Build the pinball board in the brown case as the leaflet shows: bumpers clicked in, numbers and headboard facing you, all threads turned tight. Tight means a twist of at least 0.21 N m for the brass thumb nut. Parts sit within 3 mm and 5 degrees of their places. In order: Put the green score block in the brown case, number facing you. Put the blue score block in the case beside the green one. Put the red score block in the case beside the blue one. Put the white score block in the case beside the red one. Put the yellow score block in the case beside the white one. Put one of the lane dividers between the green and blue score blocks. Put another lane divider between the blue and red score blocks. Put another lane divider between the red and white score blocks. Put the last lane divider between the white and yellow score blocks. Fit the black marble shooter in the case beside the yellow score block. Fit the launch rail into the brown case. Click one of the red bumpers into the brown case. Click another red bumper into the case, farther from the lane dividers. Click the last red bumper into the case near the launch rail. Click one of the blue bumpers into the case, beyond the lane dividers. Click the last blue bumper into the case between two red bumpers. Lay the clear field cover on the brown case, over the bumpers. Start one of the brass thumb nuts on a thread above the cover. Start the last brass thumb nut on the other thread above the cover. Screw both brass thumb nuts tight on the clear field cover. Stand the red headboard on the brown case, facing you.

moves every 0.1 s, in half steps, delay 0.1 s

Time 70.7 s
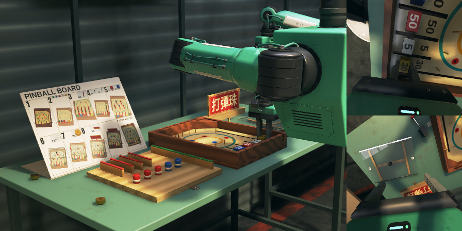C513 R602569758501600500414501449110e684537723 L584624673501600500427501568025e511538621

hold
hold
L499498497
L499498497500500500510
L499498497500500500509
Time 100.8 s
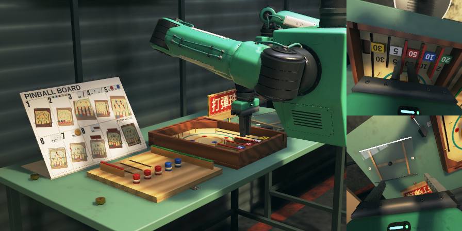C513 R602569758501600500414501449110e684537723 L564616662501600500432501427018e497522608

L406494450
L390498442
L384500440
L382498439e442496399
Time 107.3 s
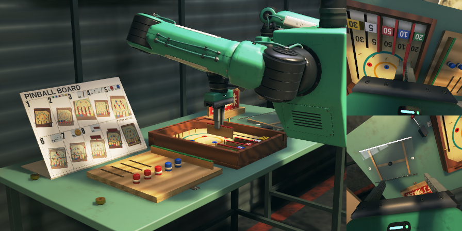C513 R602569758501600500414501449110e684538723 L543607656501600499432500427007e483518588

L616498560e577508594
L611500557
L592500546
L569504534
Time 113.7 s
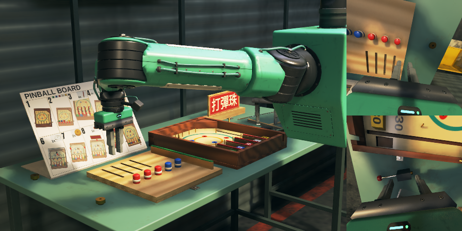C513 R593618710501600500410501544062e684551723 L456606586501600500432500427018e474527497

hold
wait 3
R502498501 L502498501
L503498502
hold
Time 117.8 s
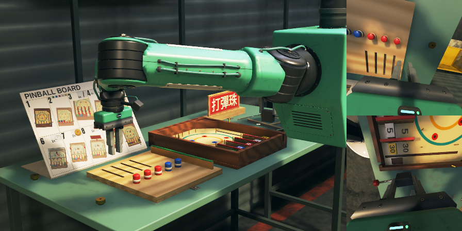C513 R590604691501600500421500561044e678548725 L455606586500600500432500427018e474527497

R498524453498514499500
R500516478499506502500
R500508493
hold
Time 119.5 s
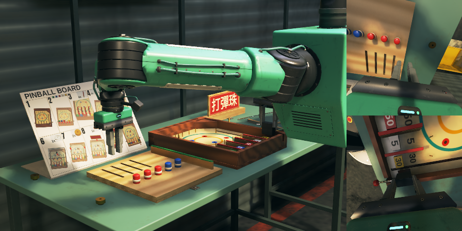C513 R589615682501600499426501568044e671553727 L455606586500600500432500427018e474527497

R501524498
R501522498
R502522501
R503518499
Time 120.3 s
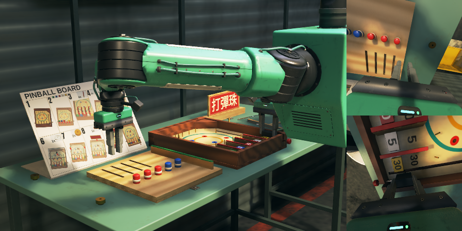C513 R589622682501600499426501568044e670557726 L455606586500600500432500427018e474527497

hold
R503500499500500500511
hold
R503498499
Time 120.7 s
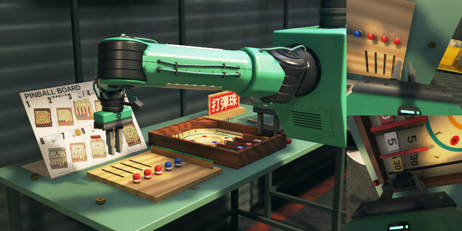C513 R589623682501600499427501568055e670557726 L455606586500600500432500427018e474527497

hold
R501492498
R501484498
R499468497
R493448496502496501500e487478506
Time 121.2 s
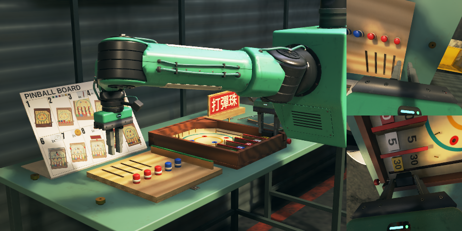C513 R589621682501600499426501568055e670556726 L455606586500600500432500427018e474527497

R475446483500486500500e457478510
R447464468500472500500
R418484450500456500470
R396494436500444500500
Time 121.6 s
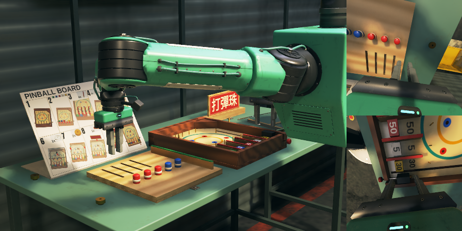C513 R584612679501600500420501560055e662553728 L456606586500600500432500427018e474527497

R383496427500438500500
R379498425500434500500e335506477
R379498425499434502500e346496468
R381498426499434502500e353500454
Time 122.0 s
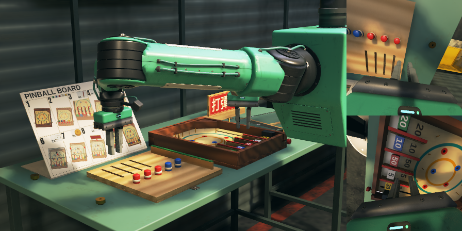C513 R560611665502600500402502520025e629556727 L455606586500600500432500427018e474527497

R381498426499434502500e365498447
R379500425499434502500e372498437
R380506428501436503500
R380512428501436503500
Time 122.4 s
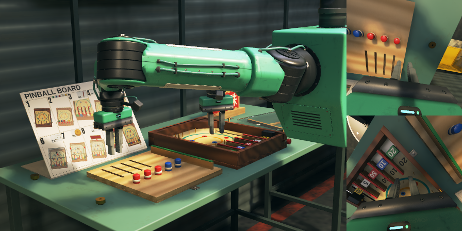C513 R534612650502600500404502472025e599555715 L455606586500600500432500427018e474527497

R390518435499440502500
R405526444499448502500
R433526460498462503500
R462518477499476504500
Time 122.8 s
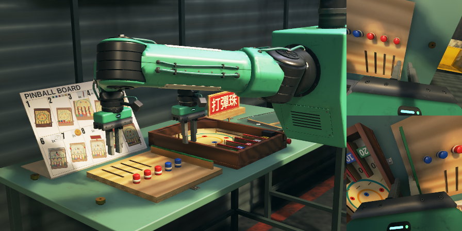C513 R511615636502600500424502435025e578555699 L455606586500600500432500427018e474527497

R483508493501490503500
hold
hold
hold
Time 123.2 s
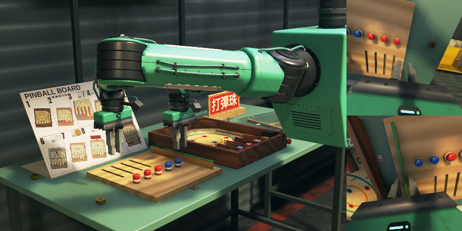C513 R505618632501600500432501427025e574556694 L455606586500600500432500427018e474527497

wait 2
R504498501
hold
R503498502
hold
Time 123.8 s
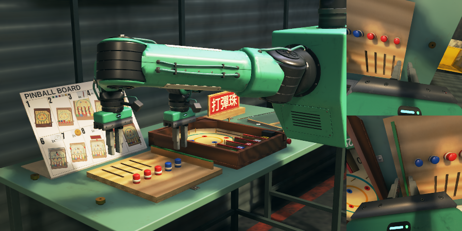C513 R505618633501600500432501427025e574556694 L455606586500600500432500427018e474527497

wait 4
R503504499500498500500
R503512499
R503524499
R503530499
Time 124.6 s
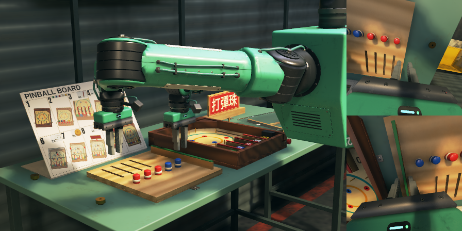C513 R505619633501600500432501426025e574557694 L455606586500600500432500427018e474527497

R503526499
R502514501
hold
hold
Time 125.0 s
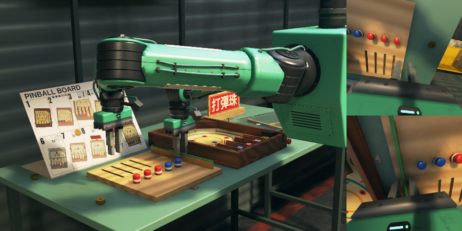C513 R505625633501600500432501426025e574560694 L455606586500600500432500427018e474527497

R503498499500500500475
hold
hold
hold
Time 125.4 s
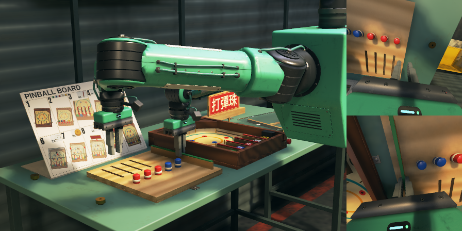C513 R505625633501600500432501426007e574560694 L455606586500600500432500427018e474527497

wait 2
R503490499
R503478499
R503456502
R507436504
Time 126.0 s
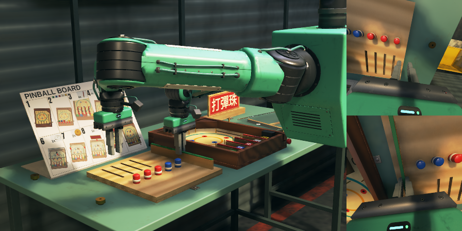C513 R505622633501600500432501426007e574559694 L455606586500600500432500427018e474527497

R519416515
R535412530
R559432556
R582460578
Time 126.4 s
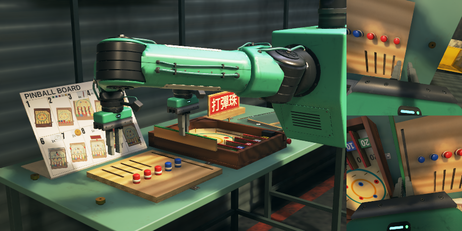C513 R509606637501600500432501426007e577551699 L455606586500600500432500427018e474527497

R596482594500500500500
R603492599
R604498600
R606500601
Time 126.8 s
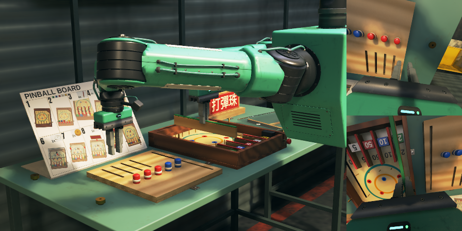C513 R529602656500600500432500426007e597548715 L455606586500600500432500427018e474527497

R606502601
R606502601
R603506602
R601514598
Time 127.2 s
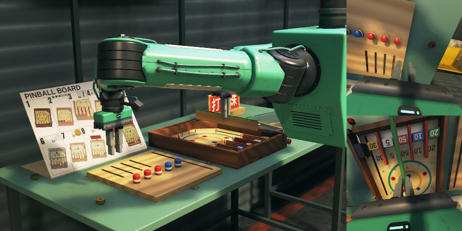C513 R550602677500600500432500426007e625548727 L455606586500600500432500427018e474527497

R588526584
R572534569
R545528544
R523516520
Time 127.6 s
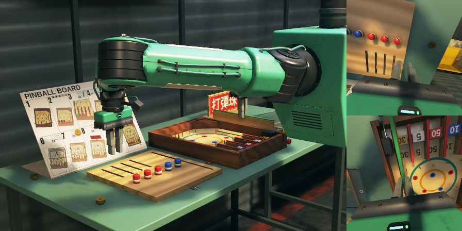C513 R567608694501600500432500427007e651549729 L456606586500600500432500427018e474527497

R508506506
hold
hold
hold
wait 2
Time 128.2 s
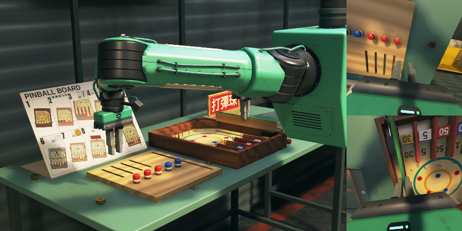C513 R569610695501600500432501426007e655550729 L455606586500600500432500427018e474527497

R499498497
hold
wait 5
R504500501
R504504501
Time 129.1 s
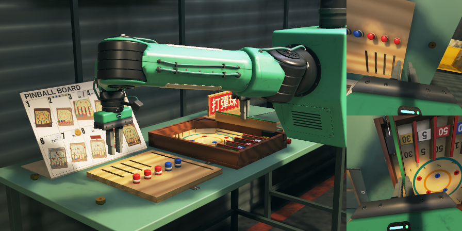C513 R568610695501600500432501426007e654550729 L455606586500600500432500427018e474527497

R504520501
R503534499e500510500
R501544498e496512499
R500542500
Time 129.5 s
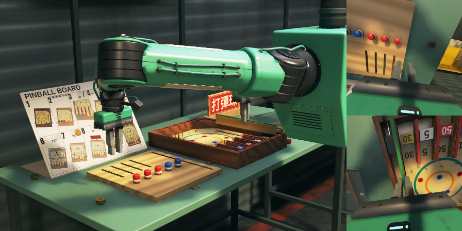C513 R569614695501600500432501426007e655552729 L455606586500600500432500427018e474527497

R503536499
R503526499
R503518499
R502512501
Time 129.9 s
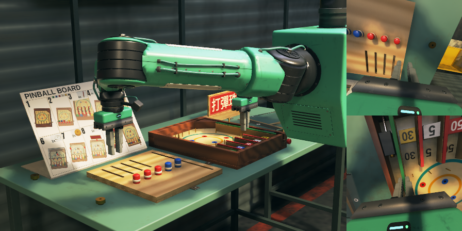C513 R569622695501600500432500427007e654554729 L455606586500600500432500427018e474527497

R502506501
hold
hold
R503500499500500500510 L509500504
R503500499500500500507 L521504509
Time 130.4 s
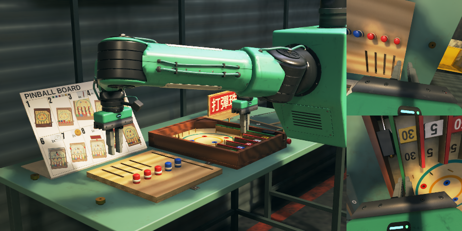C513 R569623695501600500432500427007e654555729 L455606586500600500432500427018e474527497

R503492499 L546512521
R503480499 L573522534500500500515
R503454502 L596534547
R506432509 L607542552e477496571
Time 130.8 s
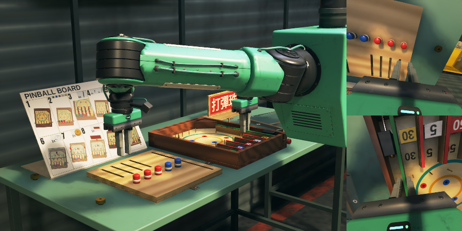C513 R569622695501600500432500427014e654554729 L464609590500600499432500427031e473527501

R518426527 L597540545e479496575
R534436546 L578530535
R549460571 L549518520
R560482590 L525508509
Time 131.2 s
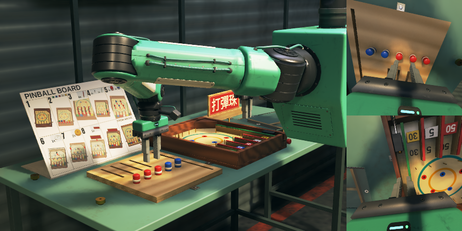C513 R572608701501600500432500427014e660549729 L484617600500600499432500427033e469527515

R564494602
R565496601
R556498585e553488485
R544498565
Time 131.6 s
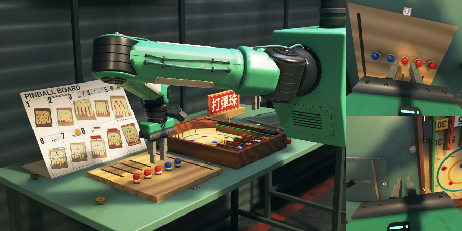C513 R585606721501600499432500427014e677547725 L487618601500600500432500427033e468527517

R527498539
R514498519
R504498505
hold
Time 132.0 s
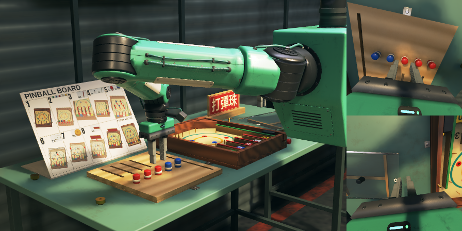C513 R591606731501600499432500427014e683545723 L487619601500600500432500427033e468527517

hold
hold
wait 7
L501506496
L499514494
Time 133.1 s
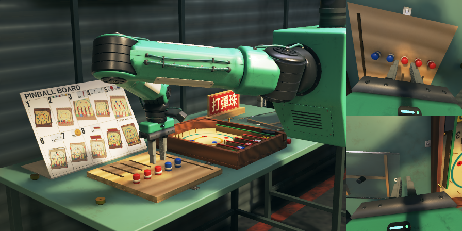C513 R591606731501600499432500427014e683545723 L487619601500600500432500427033e468527517

L501524496
L501530498
L501526498
L501516498
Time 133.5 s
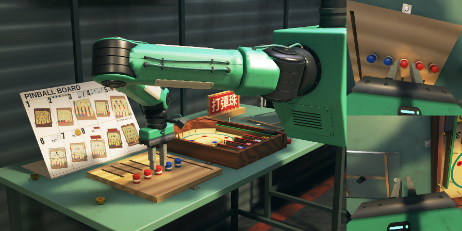C513 R591606731501600499432500427014e683545723 L486624601501600500432500427033e468529518

hold
hold
L501498498500500500467
hold
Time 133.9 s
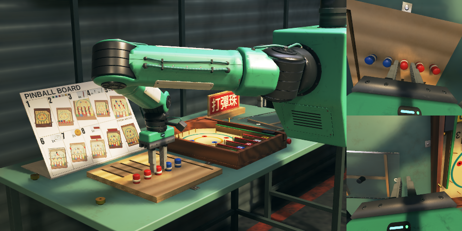C513 R591606731501600499432500427014e683545723 L487626601500600500432500427033e467530518

hold
hold
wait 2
L501492498
L501482498
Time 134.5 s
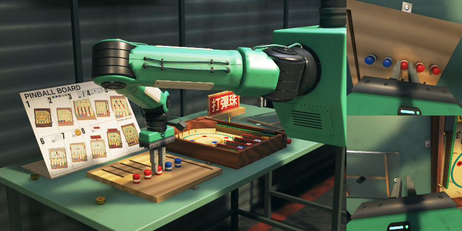C513 R591606731501600499432500427014e683545723 L487625601501600499432500427020e467530518

L501466498
L503452502e504476498
L512434518e503466514
L525424538e500462536
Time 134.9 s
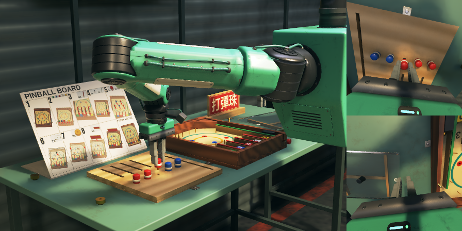C513 R591606731501600499432500427014e683545723 L487618601501600500432500427020e468528517

R501498498 L541434565e496466572
L554454588e496468608
L562476606e500476631
L568490612e507484639
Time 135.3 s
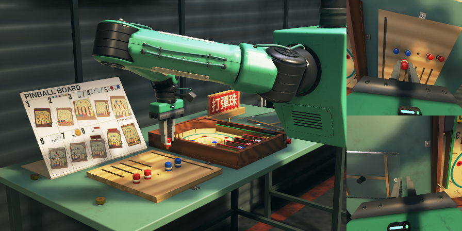C513 R591606731501600499432500427014e683545723 L496606617501600499432500427020e468520530

L569496613
L569498613
L569500613e529508630
L568500612e539506626
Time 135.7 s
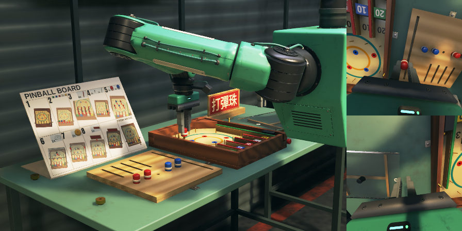C513 R591606731501600499432500427014e683545723 L511605641501600499432500427020e470518559

L561510603e542514614
L553526590e540526599
L536550565e531540576
L522564539e521544552
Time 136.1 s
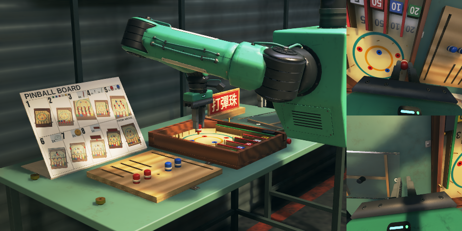C513 R591606731501600499432500427014e683545723 L523609662501600499432500427020e479520583

L509554515
L502532504
L497512498
hold
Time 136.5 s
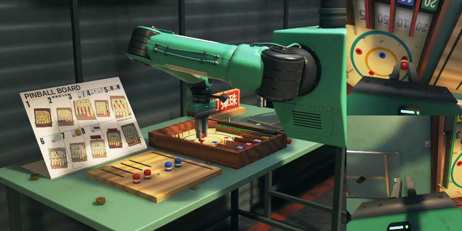C513 R591606731501600499432500427014e683545723 L525619666501600500432500427020e482527590

hold
hold
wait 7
L501502496
L502508494
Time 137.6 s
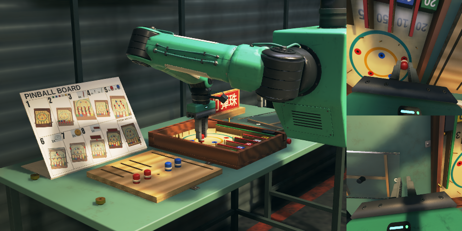C513 R591606731501600499432500427014e683545723 L525619666501600500432500427020e482528590

L503516495
L501520498
L500522500
L499522497
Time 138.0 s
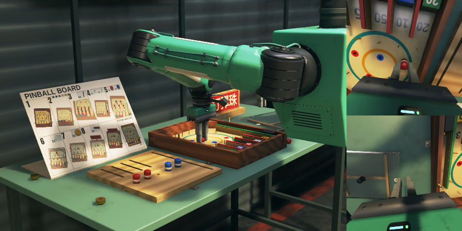C513 R591606731501600499432500427014e683545723 L526623665501600500432501427020e482529591

L499516497
L499516497
L499518497
hold
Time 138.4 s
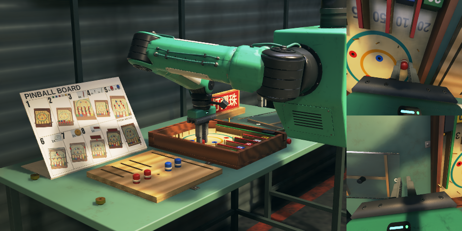C513 R592606731501600499432500427014e683545723 L526624666501600500432501427020e482531591

L498512496
L498504496
L499498497
L499494497
L499492497
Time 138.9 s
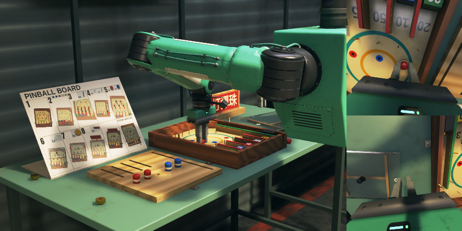C513 R591606731501600499432500427014e683546724 L526624666501600500432501427020e482531591

hold
hold
L499492497502500501512
hold
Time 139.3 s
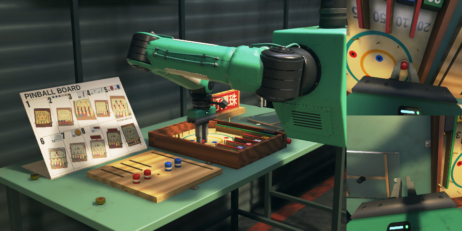C513 R591606731501600499432500427014e683545723 L526624666501600500432501427020e482531591

hold
hold
L499496497
L499488497e502492501
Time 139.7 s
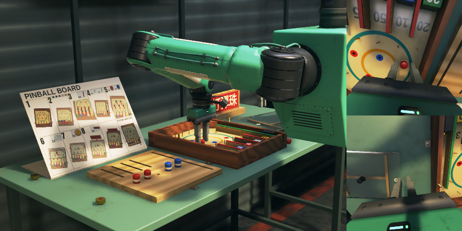C513 R591606731501600499432500427014e683545723 L525623665501600500432501427032e481530591

L499472494e501484498
L498456489e498472489
L488454475
L473468454
